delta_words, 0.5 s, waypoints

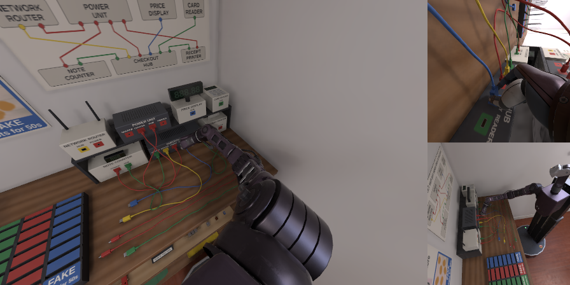R -165 576 555, -40 69 60, -81 4 -59, 7, tips 15 25 104, 13 52 106, 6 38 53, -8 36 47, -18 35 43. Base. Head -52 45. Camera 622, 0 71 71, 100 0 0

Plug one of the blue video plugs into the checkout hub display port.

R left 3 away 11 tipaway 0 close 7t500531486i507465479m500500500r500500500l501499501 E501500
